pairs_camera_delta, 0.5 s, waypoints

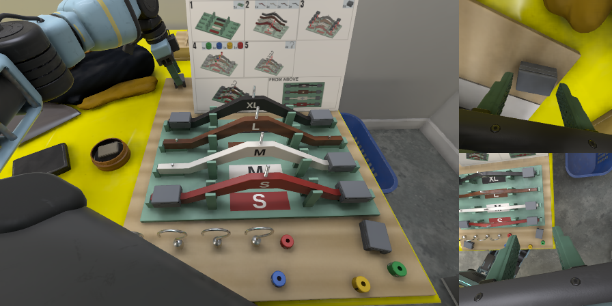R 301 -204 103, -10 44 89, 98 -10 16, 46. L -170 -253 666, 25 55 80, -24 -77 60, 60. Base. Head 26 52. Camera 414, 0 -61 -79

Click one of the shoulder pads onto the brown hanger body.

R: position x=+0 y=+0 z=+0 | L: position x=+0 y=+3 z=+4 grip=-40 | base forward=+0 left=+0 turn_left=+0.0
